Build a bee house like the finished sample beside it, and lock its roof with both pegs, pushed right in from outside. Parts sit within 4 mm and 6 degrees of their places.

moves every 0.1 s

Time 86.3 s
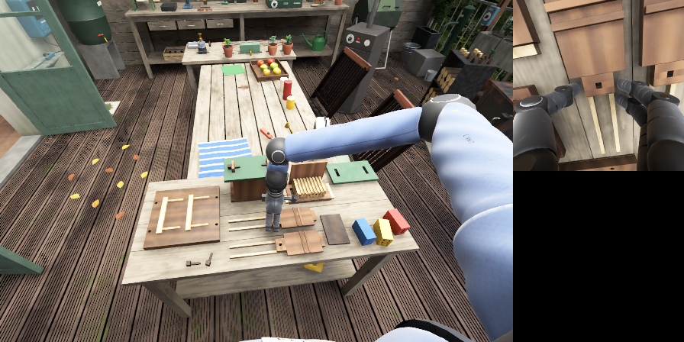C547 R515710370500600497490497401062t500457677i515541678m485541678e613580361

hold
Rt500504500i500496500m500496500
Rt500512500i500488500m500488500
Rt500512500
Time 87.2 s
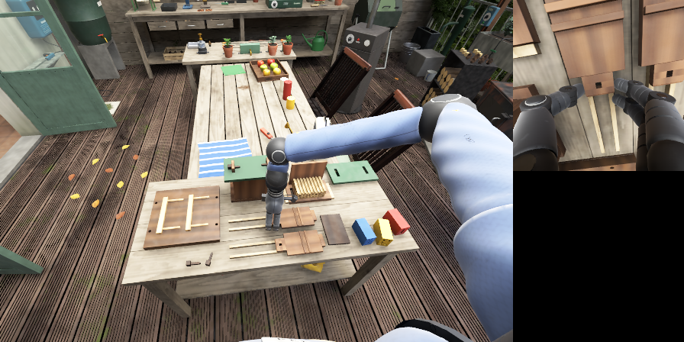C547 R515710370499600497490497401047t500465676i515534677m485536678e613580361

hold
Rm500494500
Rt500505499i500493499
Ri500492499m500494499
Rt500506499
Rt500507499i500491499m500493499
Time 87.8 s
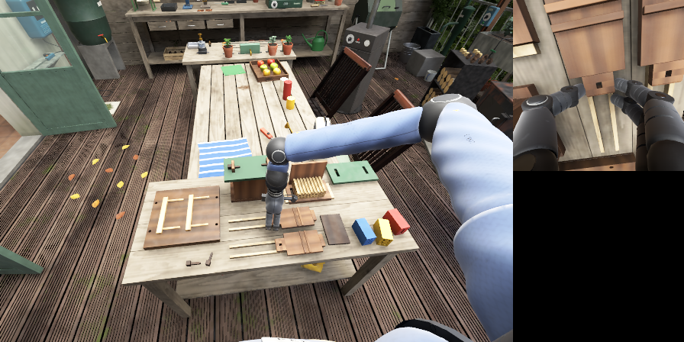C547 R515710370499600497490497401044t500468676i515534678m485533677e613580361

R499500500501500499500t500508498i500490498
Rt500509498i500489498m500493499
Rt500509498i500488497m500492499
Rt500510498i500487497m500491499
hold
Rt500512496i500485496m500490498
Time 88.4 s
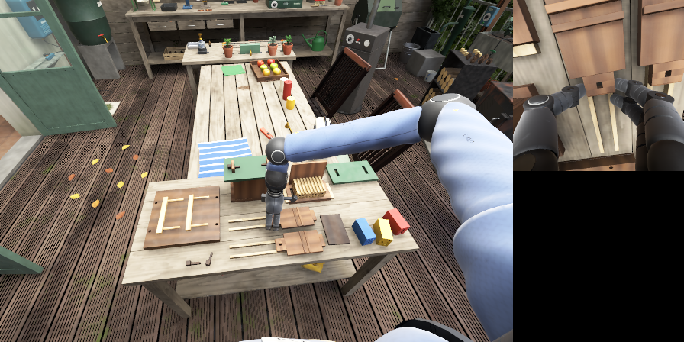C547 R515710370500600497490497401042t500469676i515534678m485532678e612580361

R500498500e501498500
R502490500t500513496i500483496m500489498e504491500
R505479501
R510467501t500513496i500482495m500488497
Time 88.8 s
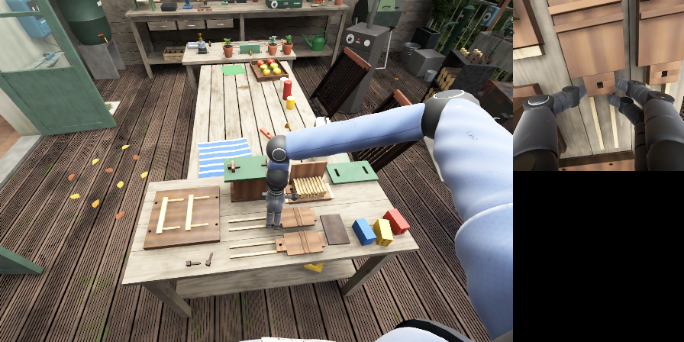C547 R516706370500600498490498401037t500470676i515535678m485524676e614577361

R514460500501500500500t500515496i500480495m500493498
R519457501
R522458502501500499500t500517495i500478494m500496499
R527461502501500499500e528472487
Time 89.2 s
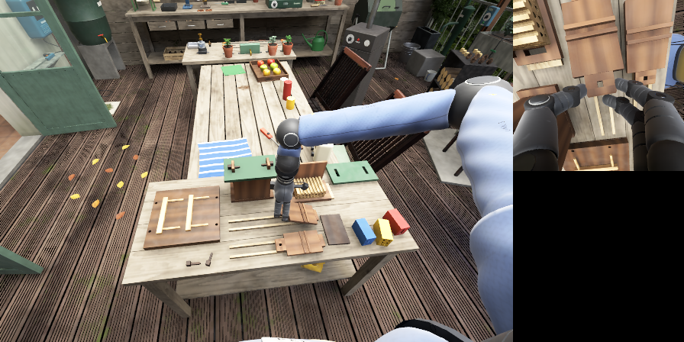C547 R524690371500600500490500400034t500471676i515535678m485518674e623567358

R530463503t500518494i500475493m500496499
R534467504t500519494
R537471503i500474493e535481477
R541476504i500476494
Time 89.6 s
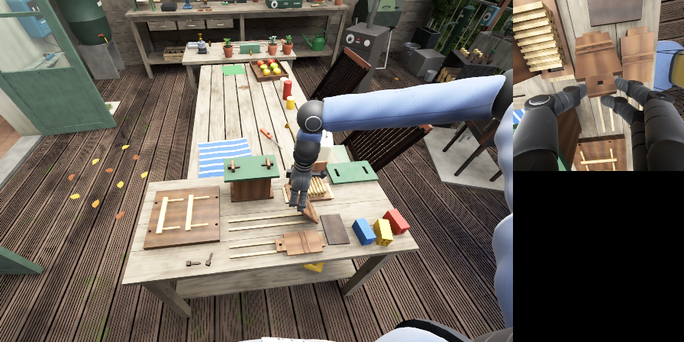C547 R538676373500600500490500400031t500471676i515536679m485514674e637557349

R542479504t500516495i500477494m500501500
R538477504t500514496i500479495m500502501e525467478
R530474503t500512497i500480495m500504502e517455483
R516472502t500510497i500481495m500504502e509465489
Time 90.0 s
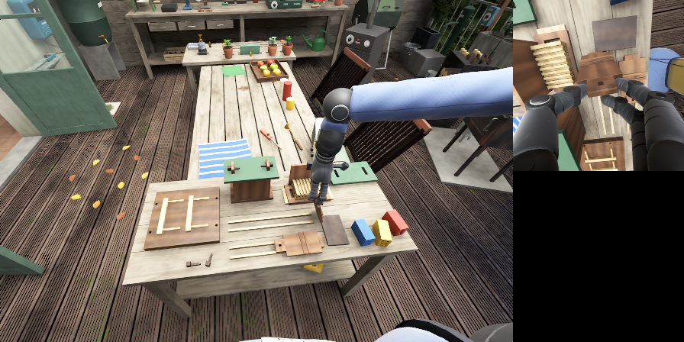C547 R553668375499600500490500400032t500471676i515536679m485516674e647545340

R506479499t500510497m500504501e507486492
R499484500t500509498i500482496
R499494499i500483496
Rt500510497i500480495
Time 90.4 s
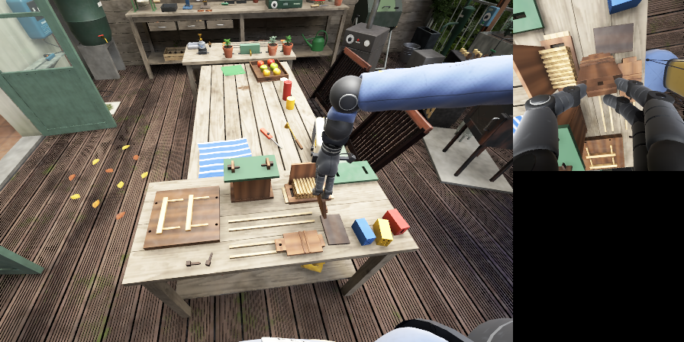C547 R555662375500600500490500400035t500470677i515536679m485519675e649540338

hold
hold
R492490504500500502500
R484481511499500505500
